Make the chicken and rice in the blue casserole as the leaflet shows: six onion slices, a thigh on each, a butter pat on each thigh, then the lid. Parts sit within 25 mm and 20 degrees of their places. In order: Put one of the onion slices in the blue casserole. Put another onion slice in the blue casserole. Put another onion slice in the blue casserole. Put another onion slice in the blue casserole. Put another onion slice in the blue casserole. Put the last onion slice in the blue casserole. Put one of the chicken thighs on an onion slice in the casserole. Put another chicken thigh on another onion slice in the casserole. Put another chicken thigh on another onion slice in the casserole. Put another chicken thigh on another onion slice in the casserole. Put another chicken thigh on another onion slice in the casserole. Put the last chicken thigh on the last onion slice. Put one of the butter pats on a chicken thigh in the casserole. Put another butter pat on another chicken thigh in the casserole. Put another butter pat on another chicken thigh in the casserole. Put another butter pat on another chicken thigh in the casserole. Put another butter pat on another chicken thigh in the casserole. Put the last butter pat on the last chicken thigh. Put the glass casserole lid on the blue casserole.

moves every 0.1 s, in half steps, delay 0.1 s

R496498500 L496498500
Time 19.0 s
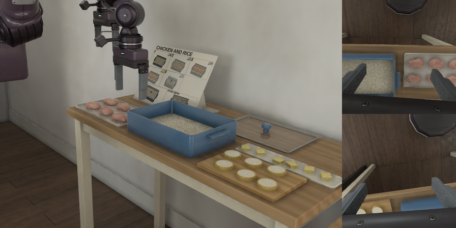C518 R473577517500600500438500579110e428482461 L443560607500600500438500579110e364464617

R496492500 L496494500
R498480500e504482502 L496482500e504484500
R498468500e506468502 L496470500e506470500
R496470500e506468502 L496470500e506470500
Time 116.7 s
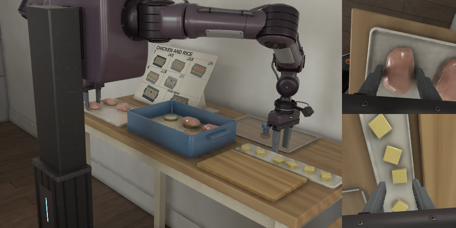C518 R594629546500600500422500438044e564525488 L413639686500600500566500575055e365527647

hold
hold
L500480498
L502458496
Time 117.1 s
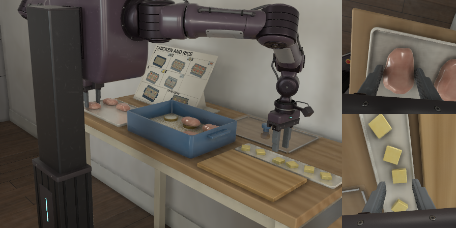C518 R594629546500600500422500438044e564525488 L413638686500600499566501575055e365527647

L509432487
L520416474
L539420455500502500500
L558436440
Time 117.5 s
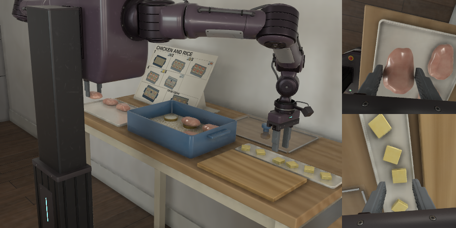C518 R593629546500600500422500438044e564525488 L416623682500600500566500575055e360528642

L569458429500502500500
L573472424498504500500
L574484420
L574492418
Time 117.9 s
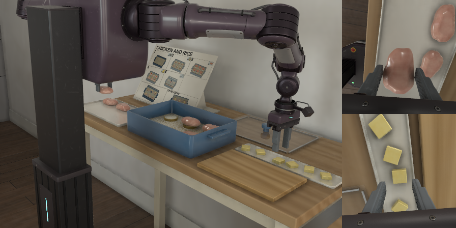C518 R594630546500600500422500438044e564525488 L432615666500600500568500573055e363527645

L574496420500502500500
L574496420500504498500
L574498420
L576498420500502500500
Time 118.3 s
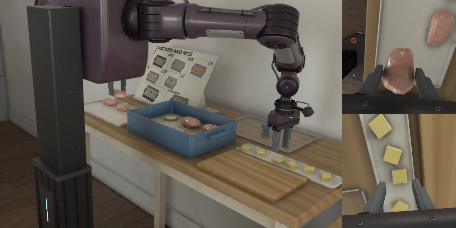C518 R594630546500600500422500438044e564525488 L448614649500600500569500572055e376524656

L574498420500502500500e624488545
L574498420498502500500e627488533
L574500420498502498500e630484520
L574498420500502498500e639480506
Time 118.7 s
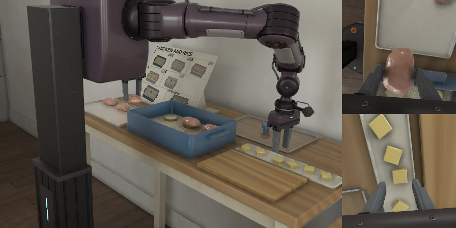C518 R594630546500600500422500438044e564524488 L466614631500600500570500571055e402522665

L572498422500502500500e636486494
L572500420498504500500e631486480
L572502420e630482464
L573508424500502498500e621494455
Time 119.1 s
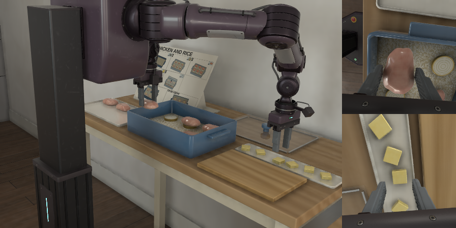C518 R594629546500600500422500438044e564525488 L483614614499600500572501570055e433518664

L569516427500502498500
L563522431500502498500
L550532444500502498500
L535542459
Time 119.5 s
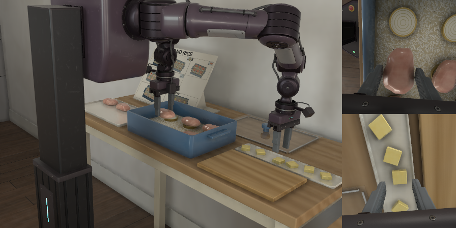C518 R594630546500600500422500438044e564524488 L498619598500600500573500569055e457520653

L518546479
L504540494500502500500
L496528500
L498514502500500498521
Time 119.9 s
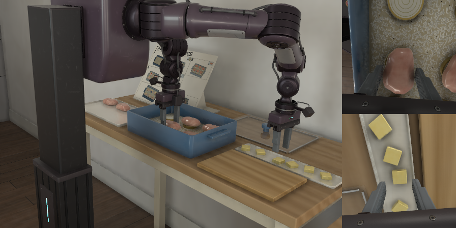C518 R594630546500600500422500438044e564524488 L502629593499600500573500568055e464527648

L498506500
L496502500
L496500500
hold
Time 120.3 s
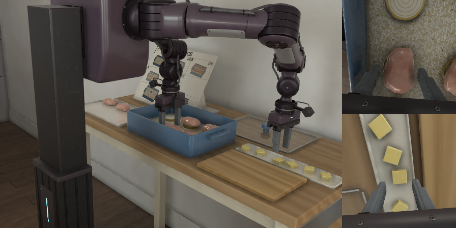C518 R594630546500600500422500438044e564524488 L502630594500600500573500568072e464528648

hold
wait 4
L496500502
hold
hold
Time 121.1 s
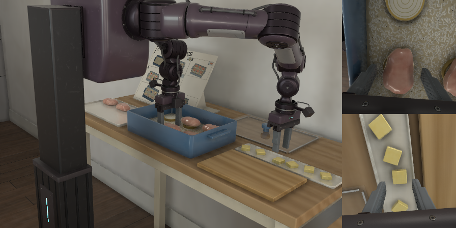C518 R594630546500600500422500438044e564524488 L502630594500600500573500568076e464528648

hold
L496484498
L496464500e498474504
Re500504504 L491444509e489460511
L485432519500498500500
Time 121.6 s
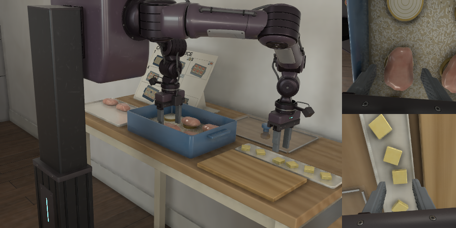C518 R594630546500600500422500438044e564525488 L502627594500600500573500568076e464525648

L473450538500496500500
L458478557
L447494574500496500500
L442500583
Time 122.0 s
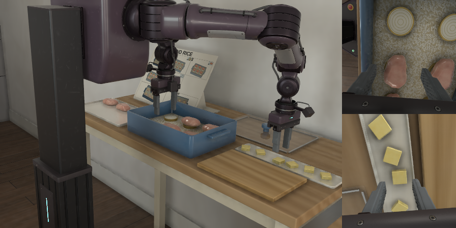C518 R594630546500600500422500438044e564525488 L496616602500600500572500569076e454519655

L438500585500496500500e405486537
L438498585500496500500
L440498585500496500500
L440500587500496502500
